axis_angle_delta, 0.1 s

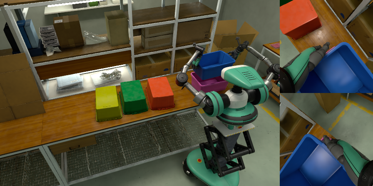R 534 -233 327, 26 80 -55, 34 -60 -72, 0, tips 63 96 80, 23 70 93, 5 75 98, -13 68 93, -31 61 86. L 544 36 319, 17 -72 -67, -18 -69 70, 0, tips 64 -95 80, 23 -74 98, 5 -78 104, -13 -73 99, -31 -61 86. Base. Camera -883 1047 1401, 73 -21 -65, -30 -95 -3

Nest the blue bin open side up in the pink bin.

right position: 0.0 0.4 0.0; rotation: 0.51 -0.15 0.85 0.2; thumb: 0.0 0.0 0.0; index: 0.0 0.0 0.1; middle: 0.0 -0.2 0.0; ring: 0.0 -0.1 0.0; little: 0.0 0.0 0.0
left position: -0.1 -0.3 0.0; rotation: -0.80 -0.23 -0.55 0.4; thumb: 0.0 0.0 0.0; index: 0.0 0.1 0.1; middle: 0.0 0.2 0.0; ring: 0.0 0.2 0.0; little: 0.0 0.0 0.0
base: 0.0 -1.4 0.0
